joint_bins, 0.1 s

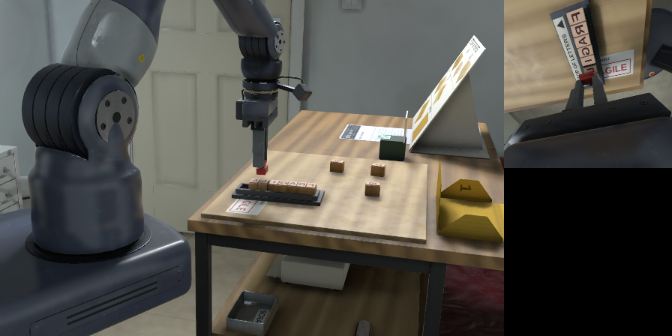R joints -12 38 93 0 48 -110, 487 93 82, 0 0 -100, -84 -54 0, 19. Torso joints 511. Base. Camera -337 -685 405, 69 67 -29, 70 -71 2

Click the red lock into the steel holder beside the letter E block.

125 127 131 128 125 131 0 128 128 128 128
